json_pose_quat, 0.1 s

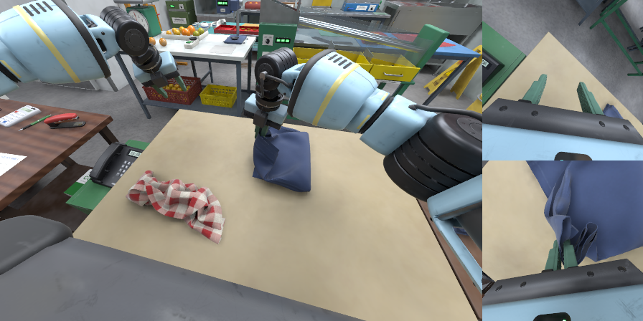R 609 46 98, 8 9 -99, -27 -96 -11, 7. L 690 366 173, 49 1 -87, 42 -88 23, 60. Base. Camera 209 17 443, 63 14 -77, 22 -98 0
{"right": {"position": [0.609, 0.046, 0.098], "rotation": [0.050, -0.988, 0.141, -0.033], "gripper": 0.007}, "left": {"position": [0.690, 0.366, 0.173], "rotation": [0.060, 0.936, 0.242, 0.248], "gripper": 0.060}, "base": [0.000, 0.000, 0.000]}

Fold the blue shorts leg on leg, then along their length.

{"right": {"position": [0.609, 0.058, 0.076], "rotation": [0.041, -0.994, 0.097, -0.035], "gripper": 0.004}}
